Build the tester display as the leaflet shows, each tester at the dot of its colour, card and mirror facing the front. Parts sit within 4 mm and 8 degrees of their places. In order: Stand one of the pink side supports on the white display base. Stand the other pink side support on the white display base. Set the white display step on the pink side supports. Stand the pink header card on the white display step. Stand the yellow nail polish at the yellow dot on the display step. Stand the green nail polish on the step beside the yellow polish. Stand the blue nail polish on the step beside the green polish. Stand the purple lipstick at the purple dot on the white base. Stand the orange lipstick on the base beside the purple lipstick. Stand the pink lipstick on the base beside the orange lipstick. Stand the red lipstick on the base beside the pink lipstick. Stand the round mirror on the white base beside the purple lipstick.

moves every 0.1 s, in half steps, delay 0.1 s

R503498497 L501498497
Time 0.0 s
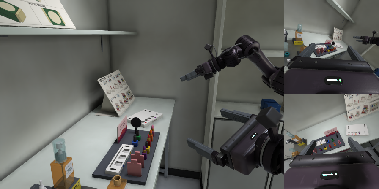C516 R548544480418550529542518589110e661544490 L537545357447507585577461551110e612599276

L499494498497500499500
R501498497 L495488498495500498500
L489478498492500494500
L484468497487500492500e415440458
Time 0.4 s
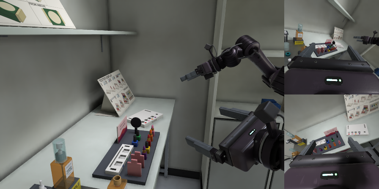C516 R548544480418550529542518589110e661544490 L536543358448510585576461552110e608597274

L478458497482500490500e400406440
L473452495481500488500e404380436
L472448493478500486500e411370451
L471444491478500486500e415374481
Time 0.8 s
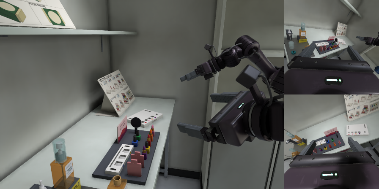C516 R547544480418550529542518589110e661544490 L530534357449526582573462557110e588578263

L470442493478500486500
L471442495476500487500e434380512
L473444497476502487500e463366496
R504498499 L475444494478500486500e482360491
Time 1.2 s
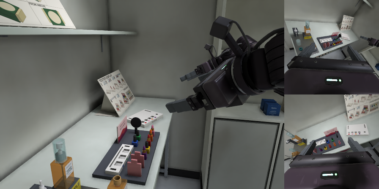C516 R547544480418550529542518589110e661544490 L523523356454546576569465563110e571551262

L478448491480500490500e495378498
L482456491482500491500e503396503
L487468494487500494500e506422506
L490476497492500496500e506446506
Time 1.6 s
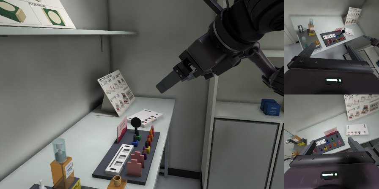C516 R548544480418550529542518589110e661544490 L518513355458560568566469568110e570524261

L495488498
hold
L503498497
hold
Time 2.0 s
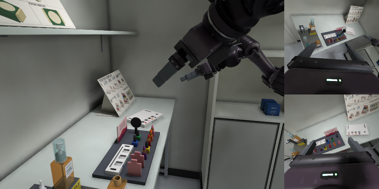C516 R548544480418550529542518589110e661544490 L517511355459562567566469569110e571517262

hold
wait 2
L505498496
hold
hold
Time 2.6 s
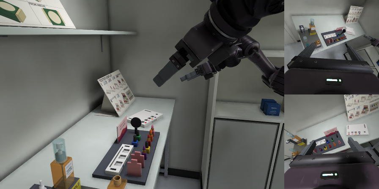C516 R548544480418550529542518589110e661544490 L517511355459562567566469569110e571517262

hold
R501500497
R495504491497498499500
R486512477496494495500
R475522464493490492500e468488518
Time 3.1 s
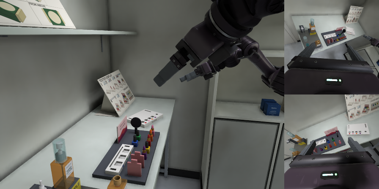C516 R547545479418551527541519589110e660544490 L517510355459562567566469569110e571517262

R466534452490488489500e454484520
R462544439487486486500e442482522
R462556427487482481500e433478521
R463566420488482477500e422472519
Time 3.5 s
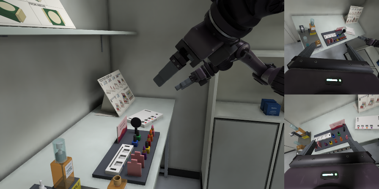C516 R539554468422561514534523591110e651540494 L517511355459562567566469569110e571517262

R468574414489482474500e416466515
R476582413490484472500
R487590415493486468500
R498592422496488465500
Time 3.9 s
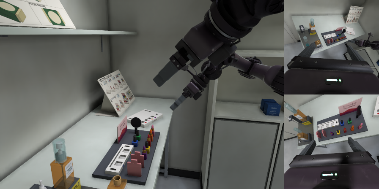C516 R532571449435576500527524593110e633533497 L517511355459562567566469569110e571517262

R508592433499490466500e408464486
R517590445504492469500e415460481
R520580461507494472500e422462476
R525574474510496473500e427468473
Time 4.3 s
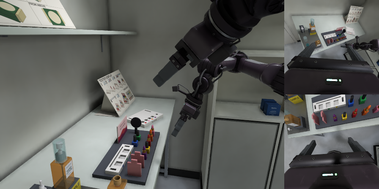C516 R533592436456590497526516595110e613525495 L517511355459562567566469569110e571517262

R524564485511498477500e435472472
R523554492510498482500e446476472
R520542497510500486500e455482475
R515528501507500491500e467486480
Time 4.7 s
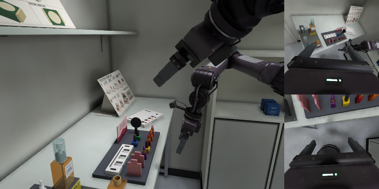C516 R538605433472596504526504597110e600519489 L517511355459562567566469569110e571517261

R509516501504500494500
hold
R504500501
hold
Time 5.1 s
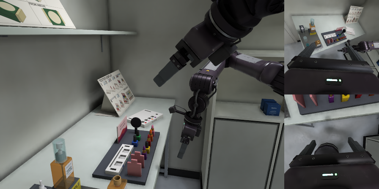C516 R539609433475597506526500597110e595517486 L517510355459562567566469569110e571517261

R502498499
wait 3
R504496499
hold
hold
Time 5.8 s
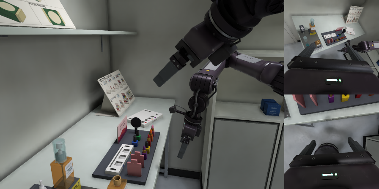C516 R539609433475597506526500597110e596517486 L517511355459562567566469569110e571517261

hold
R502496499 L504496499
R502486499e494484496 L504486499e499484503
R502470499e494468496 L504468499e499466503
R504456499e494458496 L504456499e497456503
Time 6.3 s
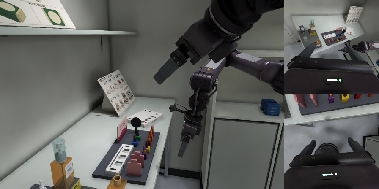C516 R539606433475597506526500597110e596516486 L517508355459562567566469569110e571516262

R504452499e495456498 L504454499e497454503
R502458499e494456496 L502458499e499456503
R502470499e494468496 L502470499e499468503
hold
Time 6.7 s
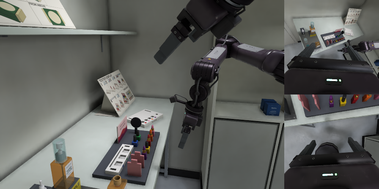C516 R539597433475597506526500597110e596506486 L517499355459562567566469569110e571506261

hold
hold
L504496499500500500500
hold
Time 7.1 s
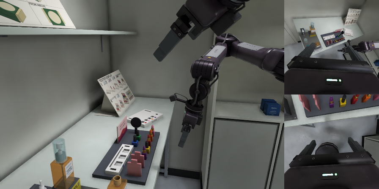C516 R539596433475597506526500597110e596505486 L517498355459562567566469569110e571505261

L504498501
B504494498
B511486494
B518476490
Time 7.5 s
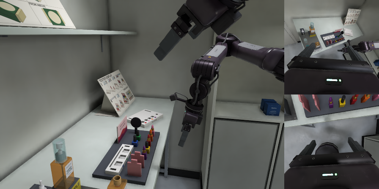C516 R539595434475597507526500596110e595505487 L517498356459562567566469568110e570505263

B524467486
B529459483
B533454480
B535450478
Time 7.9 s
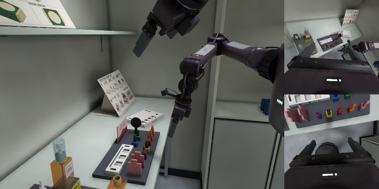C516 R531596456476597508531500595110e591505503 L505498379463562569569469565110e557505280

B537448478
B537448478
B536449478
B534452479
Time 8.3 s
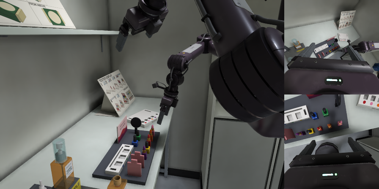C516 R523596487476597509537500593110e585505530 L491498412467562571574469560110e537505309

B531457482
B526464485
B521472488
B514481491
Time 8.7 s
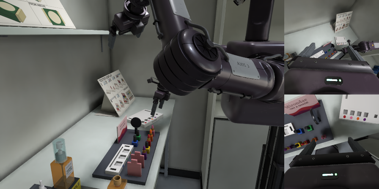C516 R517596513477597510542501591110e582505553 L482498440471562573577470557110e521505335

B508490495
hold
hold
hold
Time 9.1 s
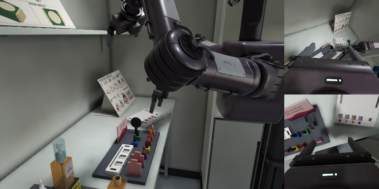C516 R516596518477597511543500590110e581505560 L480498444472562573577469556110e516505343

hold
hold
hold
hold
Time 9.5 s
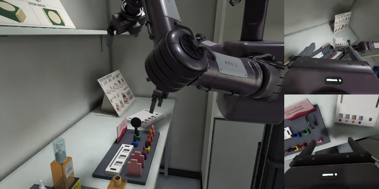C516 R516596518477597511543500590110e581505559 L480498444472562573577469555110e516505343

hold
hold
R500500489500500500489
R497502478500500500477
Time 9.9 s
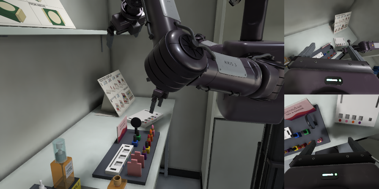C516 R516596517477597511543500590110e582505560 L480498444472562573577469555110e516505343

R490502459499498503500
R483502438497496503466
R475500418492494507500
R471500400489492510464e440494468
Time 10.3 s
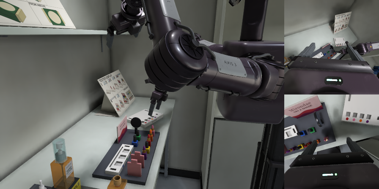C516 R513597507475596508541503591093e574504556 L480498445472562573577469556110e516505343

R471498392486488515500e443496465
R470496390484488516481e448500467
R471498392486488515500e441508457
R469500394491488512489e432506445
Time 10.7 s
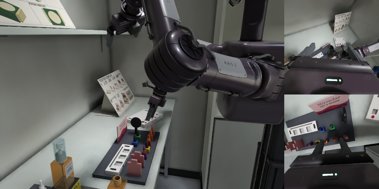C516 R506597483465594496533516593053e562503549 L480498444472562573577469555110e516505343

R472504395498490505500e422502423
R474504395504492499489e417500402 L502500499
R477508398512492492500e419500384
R478510400517492488500e429500370
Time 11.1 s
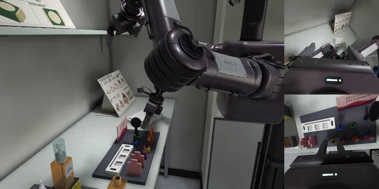C516 R499598460464593494526516595031e545503533 L480498444472562573577469556110e516505343

R480512401516494486500e444504365
R482512407515496488500e460512372
R487514420510496492500
R490516436505496496500
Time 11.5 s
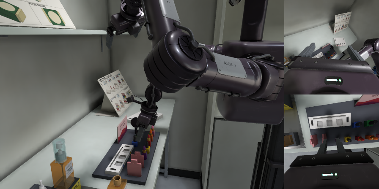C516 R495601439473596504523502597031e532504504 L480498444472562573577469555110e516505343

R493516462501496497500
R496514482502498499500
hold
R502500499
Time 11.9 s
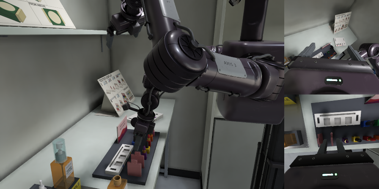C516 R493605431475597506521499598031e530507492 L480498444472562573577469555110e516505343

hold
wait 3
R504498505
hold
hold
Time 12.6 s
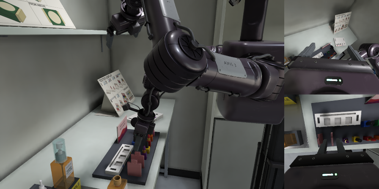C516 R493605431475597506521500598031e530508492 L480498444472562573577469555110e516505343

hold
R501508502
R501520502498500501500
R501540502
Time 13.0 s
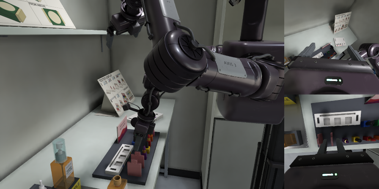C516 R493605431474597506521500598031e530508492 L480498444472562573577469555110e516505343

R501554504
R503554501
R503544501
R503532501
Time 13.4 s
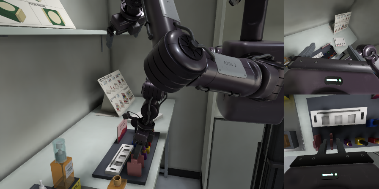C516 R492616432475597505521500598031e529514490 L480498444472562573577469555110e516505343

R503522501
hold
R503500501
R503498501500500500470
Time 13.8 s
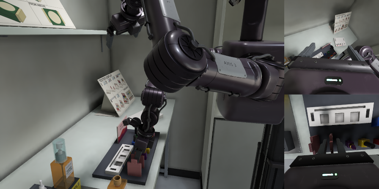C516 R492621432474597505521500598031e529518490 L480498444472562573577469555110e516505343

hold
hold
hold
hold
hold
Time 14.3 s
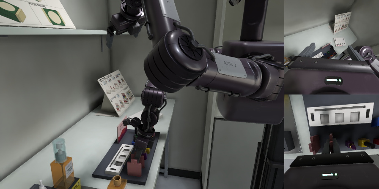C516 R492621432475597505521500598008e529518489 L480498444472562573577469555110e516505343

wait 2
R503490501
R503480501
R503468503
R504456505
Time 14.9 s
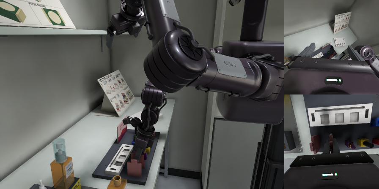C516 R492619432474597505521500598008e529517490 L480498444472562573577469555110e516505343

R505440515e505460521
R506426530498504501500e509450537
R510422552498506501500
R513426574499506503500
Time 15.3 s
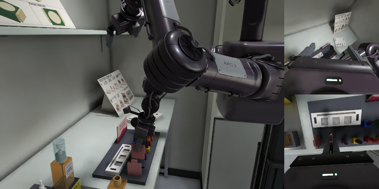C516 R493607435474596505522501598008e530508495 L480498444472562573577469555110e516505343

R516438588497508503500
R517450596497508503500
R516464600497508503500
R515472603496508506500
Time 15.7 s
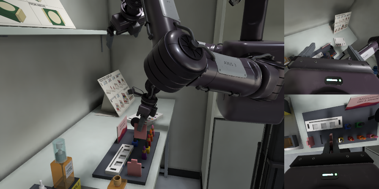C516 R496593453472596504527504596008e536500515 L480498444472562573577469555110e516505343

R515480605496508506500e561490595
R516484607497508503500
R516490607497510503500
R516496607497510503500
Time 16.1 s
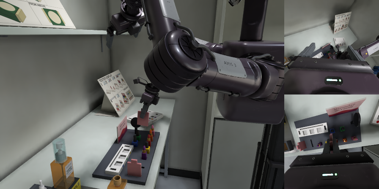C516 R499589476469595503533508594008e550498536 L480498444472562573577469555110e516505343

R515500609498510501500
R512504608498510501500e578516560
R512510608500510500500e575520550
R514514605501510497500e567522540
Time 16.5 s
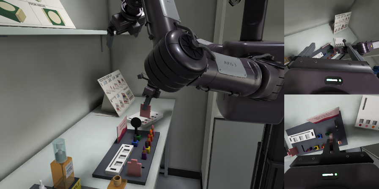C516 R501589499468595503540511591008e568501552 L480498444472562573577469555110e516505343

R512516606503512497500e560522532
R510518607503512497500e550520523
R510522607502510495500
R509522605504510494500
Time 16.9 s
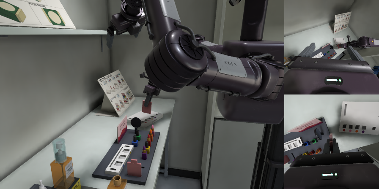C516 R504593523470595507547509588008e582506560 L480498445472562573577469555110e516505343

R509522605504510494500
R509522605504510494500
R509520605505510496500
R507520604505508496500
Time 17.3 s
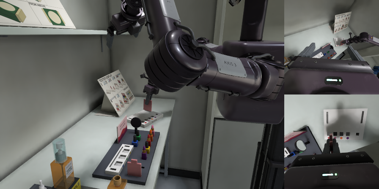C516 R505598547475596511554504584008e590511563 L480498445472562573577469555110e516505343

R507522604505508496500
R505524604504508499500
R505526600502506499500e496520501
R505528594502504499500
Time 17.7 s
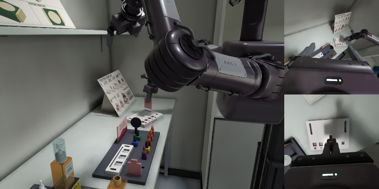C516 R506604570479597515559501581008e592514564 L480498445472562573577469555110e516505343

R504528577
R502526559
R502522531
R501516510
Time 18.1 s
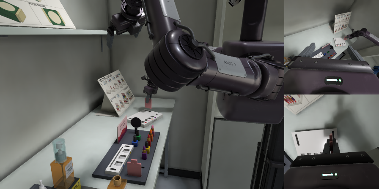C516 R507610588480597515561500580008e590517563 L480498445472562573577469556110e516505343

R502508499
hold
hold
hold
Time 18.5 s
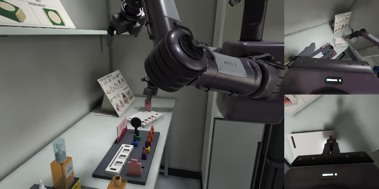C516 R507613590479597516560500580008e589518563 L480498445472562573577469555110e516505343

hold
hold
hold
R502496493
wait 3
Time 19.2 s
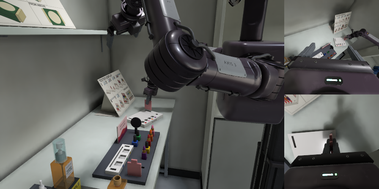C516 R507613589479597516561500580008e589518563 L480498445472562573577469555110e516505343

R501500497
R501504497
R501506497
R499508498
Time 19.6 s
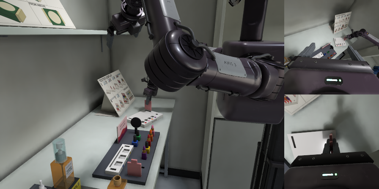C516 R507614589479597516561500580008e589518563 L480498445472562573577469555110e516505343

R499508498
R501508497
R501508497
R501506497
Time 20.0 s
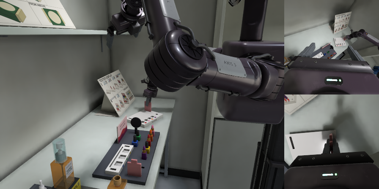C516 R506616589479597516561500580008e588519563 L480498445472562573577469555110e516505343

R503506497
R503506497
R501508497
R501508497
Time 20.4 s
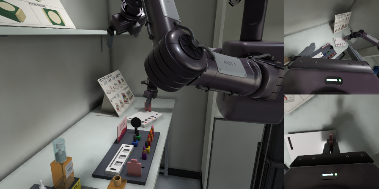C516 R506618589479597516561500580008e587519563 L480498445472562573577469555110e516505343

R502506499
R504506499
R503506497
hold
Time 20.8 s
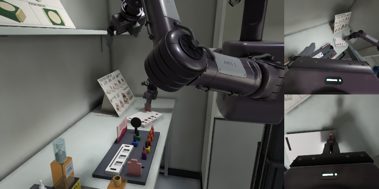C516 R507621589479597516561500580008e587520563 L480498445472562573577469555110e516505343

R501498497
hold
hold
R501498497500500500517
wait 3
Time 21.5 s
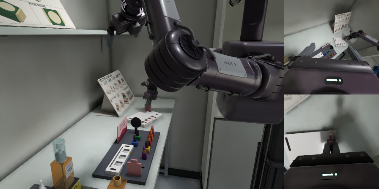C516 R506621589479597516561500580010e586520563 L480498445472562573577469555110e516505343

hold
hold
hold
hold
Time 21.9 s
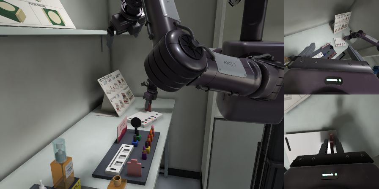C516 R506621589480597516561500580025e586520563 L480498445472562573577469555110e516505343

hold
hold
hold
hold
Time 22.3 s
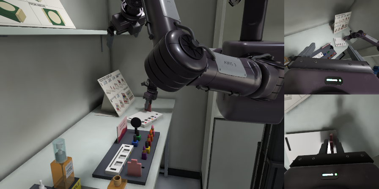C516 R506621589479597516561500580025e586520563 L480498445472562573577469555110e516505343

hold
R501488497
R501474497
R504456499
